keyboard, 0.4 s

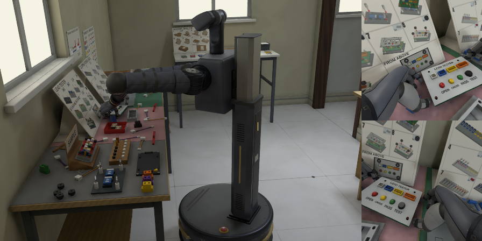R -388 643 2007, -4 91 -42, -99 0 11, 30, tips 15 16 125, 15 77 126, 6 43 74, -10 40 66, -22 39 60. L -411 643 1822, 6 91 42, 99 -1 -14, 30, tips 15 -16 124, 15 -77 125, 7 -43 74, -10 -40 66, -21 -39 59. Base. Camera 659, -1 35 94, 100 4 0

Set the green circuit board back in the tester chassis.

R> a1 f2 s7 x1 L> d1 w8
